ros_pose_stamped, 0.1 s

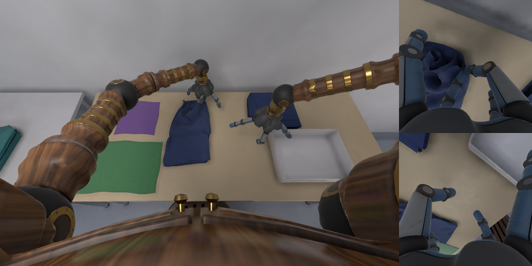R 484 -326 966, -1 0 -100, -97 25 1, 70, tips 0 -45 179, 146 0 158, 0 45 179, -146 0 157. L 794 -52 863, 10 -7 -99, 86 -50 13, 0, tips 0 11 176, 116 0 177, 0 -6 173, -115 0 177. Base. Camera 103 -5 1705, 46 -1 -89, -3 -100 0
right_pose: {position: {x: 0.4839, y: -0.3260, z: 0.9655}, orientation: {x: 0.613, y: -0.790, z: -0.003, w: 0.002}}
right_gripper: {position: 0.0701}
right_thumb: {thumb_x: 0.0000, thumb_y: -0.0448, thumb_z: 0.1789}
right_index: {index_x: 0.1457, index_y: 0.0002, index_z: 0.1578}
right_middle: {middle_x: 0.0000, middle_y: 0.0449, middle_z: 0.1788}
right_ring: {ring_x: -0.1463, ring_y: 0.0001, ring_z: 0.1572}
left_pose: {position: {x: 0.7943, y: -0.0523, z: 0.8629}, orientation: {x: 0.865, y: 0.497, z: 0.027, w: 0.058}}
left_gripper: {position: 0.0000}
left_thumb: {thumb_x: 0.0000, thumb_y: 0.0113, thumb_z: 0.1760}
left_index: {index_x: 0.1156, index_y: 0.0000, index_z: 0.1769}
left_middle: {middle_x: -0.0001, middle_y: -0.0062, middle_z: 0.1732}
left_ring: {ring_x: -0.1153, ring_y: 0.0001, ring_z: 0.1768}
base: {forward: 0.0000, left: 0.0000, turn_left: 0.000}

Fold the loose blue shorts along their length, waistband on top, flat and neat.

right_pose: {position: {x: 0.4839, y: -0.3259, z: 0.9654}, orientation: {x: 0.613, y: -0.790, z: -0.003, w: 0.002}}
right_gripper: {position: 0.0703}
right_thumb: {thumb_x: 0.0000, thumb_y: -0.0450, thumb_z: 0.1790}
right_index: {index_x: 0.1460, index_y: 0.0002, index_z: 0.1579}
right_middle: {middle_x: 0.0000, middle_y: 0.0451, middle_z: 0.1794}
right_ring: {ring_x: -0.1467, ring_y: 0.0001, ring_z: 0.1575}
left_pose: {position: {x: 0.8035, y: -0.0621, z: 0.8498}, orientation: {x: 0.872, y: 0.484, z: 0.032, w: 0.064}}
left_thumb: {thumb_x: 0.0000, thumb_y: -0.0116, thumb_z: 0.1593}
left_index: {index_x: 0.1157, index_y: 0.0000, index_z: 0.1769}
left_middle: {middle_x: -0.0001, middle_y: 0.0228, middle_z: 0.1493}
left_ring: {ring_x: -0.1154, ring_y: 0.0001, ring_z: 0.1768}
base: {forward: 0.0001, left: 0.0000, turn_left: 0.000}
